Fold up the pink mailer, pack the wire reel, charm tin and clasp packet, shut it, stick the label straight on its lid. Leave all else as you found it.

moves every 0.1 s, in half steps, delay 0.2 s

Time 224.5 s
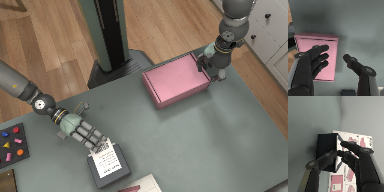C565 R456688292581526448522403485000t500495643i523520647m500508643r477520646e366603345 L558671356500600501543501410036t500527645i523474646m500474646r477474646e577567420

R500440504500498500500
R504440505
R510444511
R531458536499500498500
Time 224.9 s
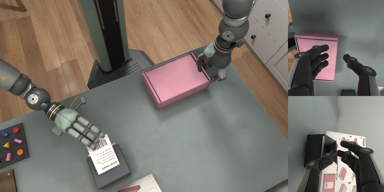C565 R456674292581526448522403486000t500496643i523520647m500508643r477520646e358593349 L557670356500600501543500410036t500527645i523474646m500474646r477474646e577567421

R554478565496500497500
R565492580496500495500
R567496583497500495500e537538475
R567498583497500495500
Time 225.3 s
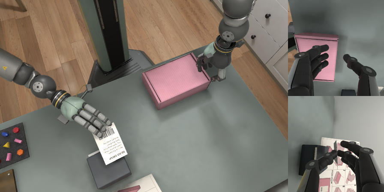C565 R464668301582524448521403487000t500496643i523520647m500508643r477520646e358592350 L557670356500600501543501410036t500527645i523474646m500474646r477474646e577567420

R568496580496500495500
R567498583496502497500
R568498585497502495500
R567498583497500495500e566570486
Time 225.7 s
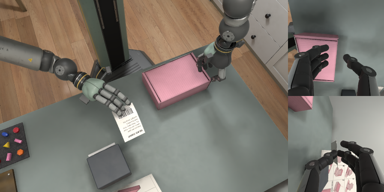C565 R481668322582520447517402489000t500496643i523520647m500508643r477520646e368605344 L557670356500600501543501410036t500527645i523474646m500474646r477474646e576567420

R570498584496500495500
R570498584
R570498584498502496500e562592528
R567498583497502495500e549598550
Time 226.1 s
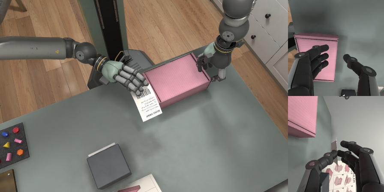C565 R496668340583516446514401491000t500496643i523520647m500508643r477520646e383622344 L558671356500600501543501410036t500527645i523474646m500474646r477474646e576567420

R568498585496500495500e542600569
R567496583496500495500e539596581
R566496581497500495500e541588589
R569498582497500495500e548580595
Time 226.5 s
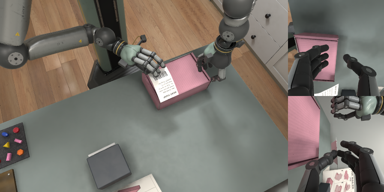C565 R511667357583512445510401493000t500496643i523520647m500508643r477520646e393644358 L558670356500600501543500410036t500527645i523474646m500474646r477474646e576567420

R563498576496500495500e551562587
R536498547
R511498517500500500500
hold
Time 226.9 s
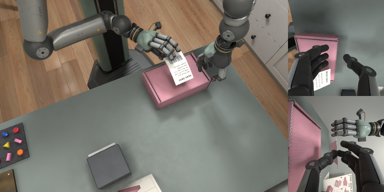C565 R524667372583509445508400495000t500496643i523520647m500508643r477520646e401656373 L558670356500600500543500410036t500527645i523474646m500474646r477474646e576567420

hold
hold
hold
hold
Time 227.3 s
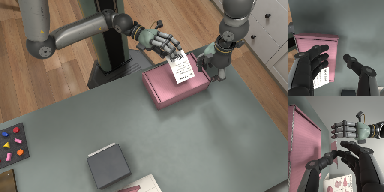C565 R524667372583509444508400495000t500496643i523520647m500508643r477520646e402657375 L558671356500600501543501410036t500527645i523474646m500474646r477474646e576567420

R498500501
hold
hold
R499498503
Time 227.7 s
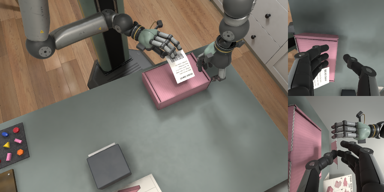C565 R524667372583509445508400495000t500496643i523520647m500508643r477520646e402657375 L558670356500600501543501410036t500527645i523474646m500474646r477474646e576567420

hold
R499512498504500500500
R500534491512502503500
R502536490512502503500
R500518496507502501500
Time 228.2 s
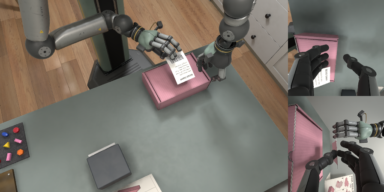C565 R524670372583511445508401492000t500496643i523520647m500508643r477520646e402657375 L558670356500600501543500410036t500527645i523474646m500474646r477474646e576567420

hold
R499498503
hold
R502504499504498503500 L479504493
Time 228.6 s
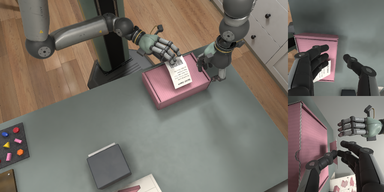C565 R524674370582515444509401487000t500496643i523520647m500508643r477520646e402657375 L558670356500600501543501410036t500527645i523474646m500474646r477474646e576567420

R504512494512498506500 L443516474
R502518495520500508500 L417526462
R495520503526500512500 L414532460
R494518510529498515500 L433534472
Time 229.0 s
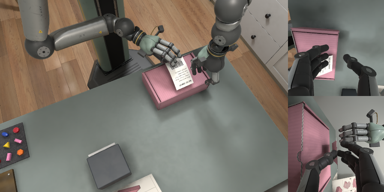C565 R525677369581522446513403479000t500496643i523520647m500508643r477520646e401656374 L547674351500600501543501410036t500527645i523474646m500474646r477474646e570570414

R496512511532498516500e498488479 L463538491498498501500
R498508510524500513500e503490479 L488538503
R501502506510500506500e502496490 L501532506
L502524504
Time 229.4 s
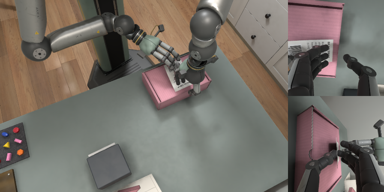C565 R524680371578541453523411459000t500496643i523520647m500508643r477520646e401655371 L538682347500600500544500410036t500527645i523474646m500474646r477474646e563577408

L501520502
R499500503500500500500 L499514503
R499498503 L499512503i500501501m500500501
Lm500500501r500500501
